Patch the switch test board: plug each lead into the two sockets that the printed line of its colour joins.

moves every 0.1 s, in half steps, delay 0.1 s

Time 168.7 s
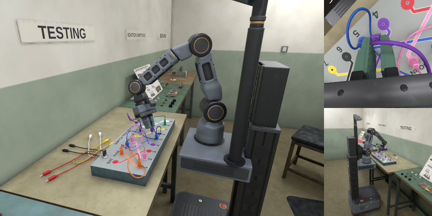C520 R486604459534588468429502430011e539508479

R506542485494498499500
R503520494
hold
R500500502
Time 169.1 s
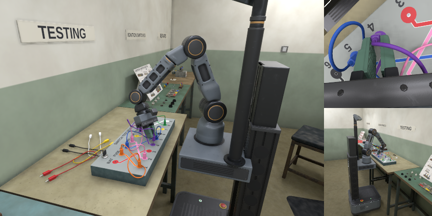C520 R488612456536587465430500429011e532510478

hold
R498500502
R494502503500498500500
R492506503
R496508500
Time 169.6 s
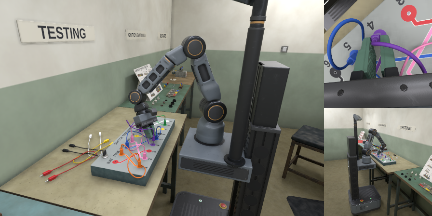C520 R487613456536587465430500428011e531511478

R500510500
R500512500
R500512500
R500510500
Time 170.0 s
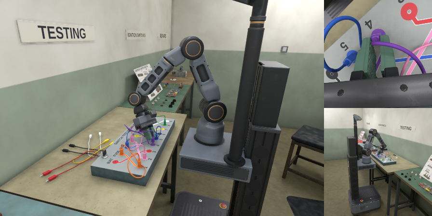C520 R487615456536587465430500428011e530511478

R500512500
R500514500
R500514500
R500516500
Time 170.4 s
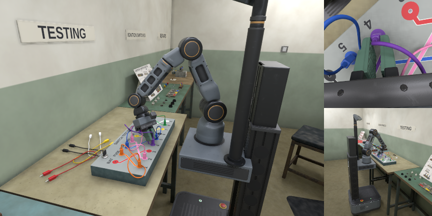C520 R487617456536586465430500428011e528512478

R500520500
R500520500
R500522500
R498500500500500500500
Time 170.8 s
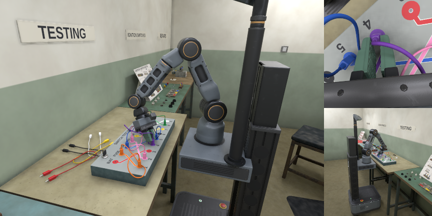C520 R487618456537586464430500428011e527513478

R500500500
hold
hold
hold
hold
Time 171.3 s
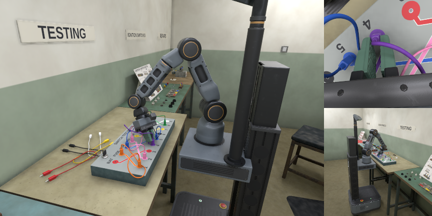C520 R487618456537586465430500428011e527513478

R500500500500500500518
R500500502500502502500
hold
R500500502500500500500
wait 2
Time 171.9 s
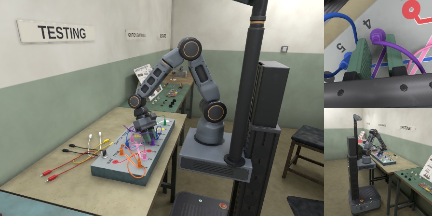C520 R487618456536586465430500428029e528512478

R500500500500500500492
R487482505
R469456511
R448436506
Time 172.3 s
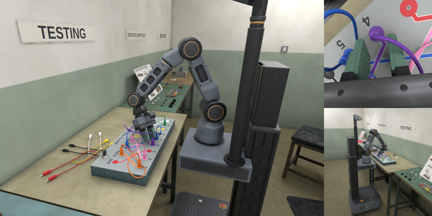C520 R484613458536587465430500428024e528512478

R434426489
R440418484
R457406491
R477408496500508500500
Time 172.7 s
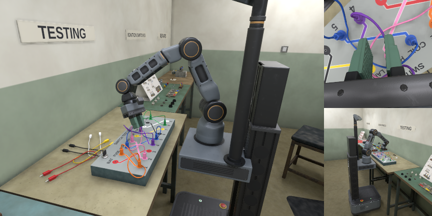C520 R471595456536587465430500428021e529512478

R491418495500518500500
R501448490500528500500
R506480485500534500500
R510500481500536500500
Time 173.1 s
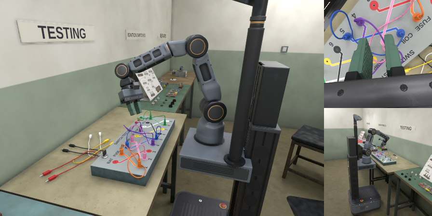C520 R471583453528587459418500443021e536509479

R510506479498538500500
R510508479498538500500
R510510481500538500500
R510510479500538500500
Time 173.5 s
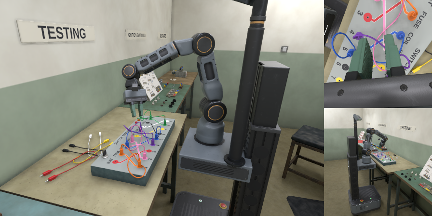C520 R473584449517587453406500466021e541507479

R510510479500538500500
R510512479500536500500
R510512479500538500500
R510510477500538500500
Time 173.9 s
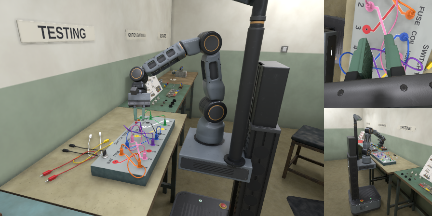C520 R475587445503587450400500494021e548506478

R510510477500538500500
R510510477500536500500
R510510477498538500500
R512510477498538500500
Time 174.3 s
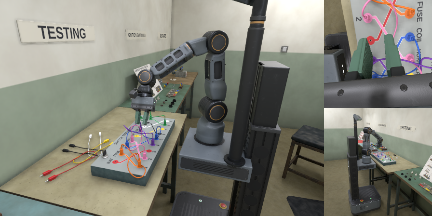C520 R477590439487587452404500526021e557505479

R511510475500538500500
R509510475500536500500
R509510475500536500500
R509510475500538500500
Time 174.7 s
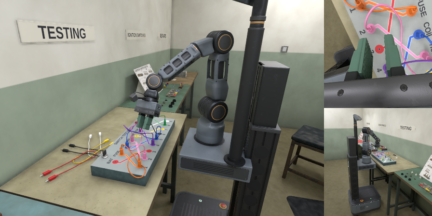C520 R479592434476587457413500550021e560505480

R507510475500538500500
R508510477500534500500
R508508479500532500500
R506506481498528500500
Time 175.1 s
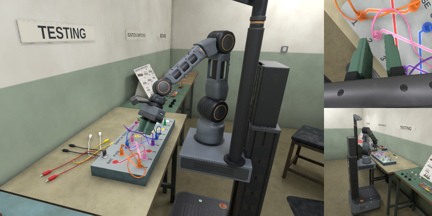C520 R481594429465587466430499571021e562505480

R506506481498526500500
R504506481500526498500
R504506483500526498500
R504508483498524500500
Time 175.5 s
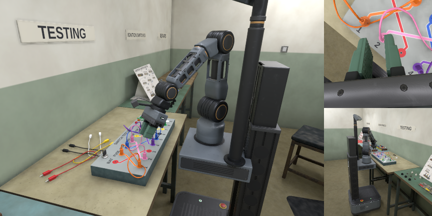C520 R482595425459587473445500583021e561505480

R504508483498524500500
R504510481500528500500
R506512479500530500500
R506516477500532500500
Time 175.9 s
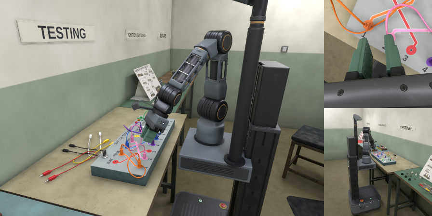C520 R483597421454587482462500593021e558505477

R506524477500534500500
R505538473498536500500
R505550471498538500500
R504556477498530500500
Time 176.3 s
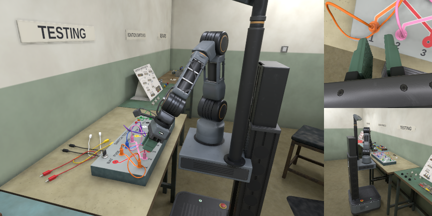C520 R485604415451587494487500599021e553506470

R502554486498518500500
R502536496500510498500
R500514500
hold
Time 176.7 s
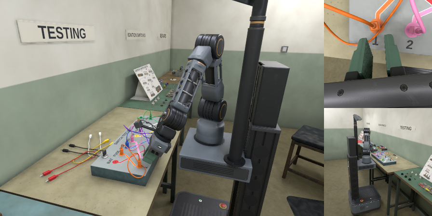C520 R485614413451587500500499600021e546509460

hold
R470500499
R442500500498498502500
R430502500
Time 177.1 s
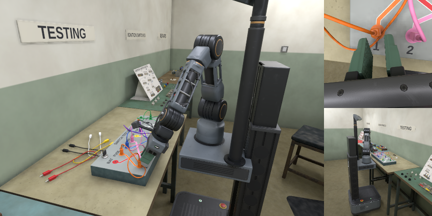C520 R479614412450587500499500600021e543510458

R436502499
R460510498500500502500
R486518500
R500512500
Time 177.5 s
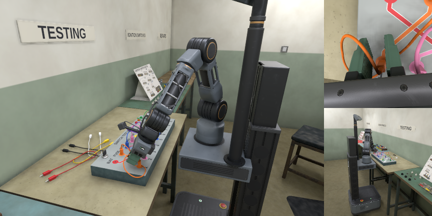C520 R470616412450587499499500600021e538512456

hold
hold
hold
R500502500
R500506500
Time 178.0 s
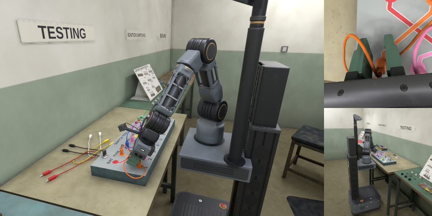C520 R470617412450586499499500600021e537513455

R500510500
R500512500
R500512500
R500512500
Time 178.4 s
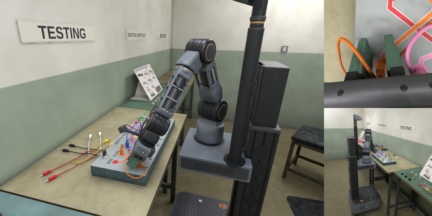C520 R470619412450586499499500600021e536513454

R500500500
hold
hold
hold
hold
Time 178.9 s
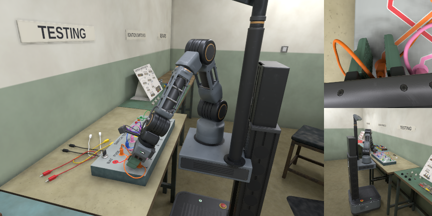C520 R470619412450586500499500600021e536514454

hold
R502500502
R510500501
R520500502
R526500501
R528500501
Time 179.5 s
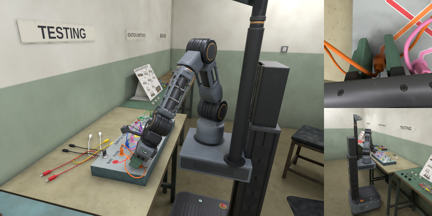C520 R474619413449586500499500600021e538513455

R528500499
R528500499
R528500501
R526500501
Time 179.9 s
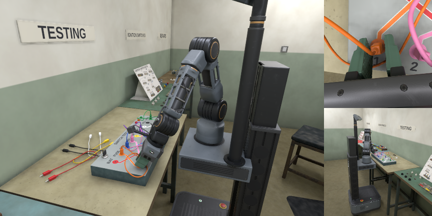C520 R479619413449586499499500600021e541511456

R514498500
R502496500
R496496500
hold
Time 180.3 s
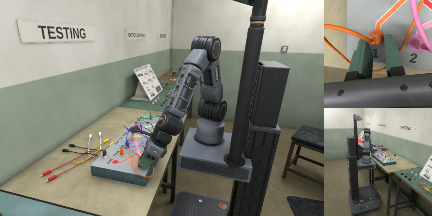C520 R481619413449586499499500600021e542511456

hold
R500500500500500500479
hold
hold
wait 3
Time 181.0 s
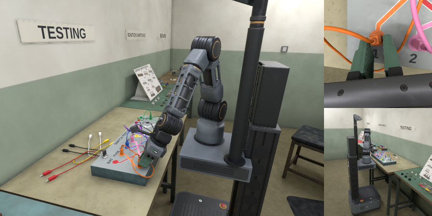C520 R481618413450586499499500600013e542511456

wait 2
R500502500
R500506500
R500512500
R500516500
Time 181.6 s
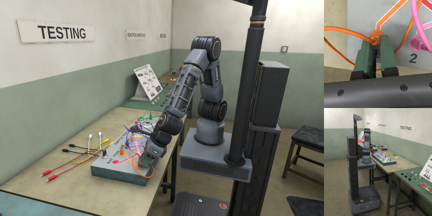C520 R481618413449586499499500600011e542511456

R498520500
R498524500
R498528500
R498502500500500496500
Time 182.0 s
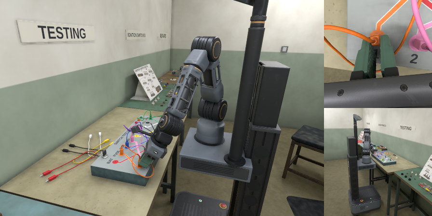C520 R481619412448585499499500600011e541511455

hold
hold
hold
hold
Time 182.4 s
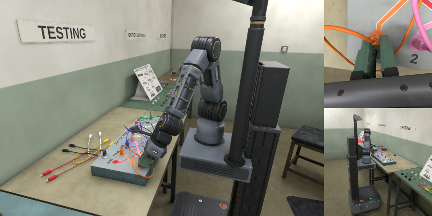C520 R481619412449586499499501600011e542511456

hold
R498502502500500498518
hold
hold
hold
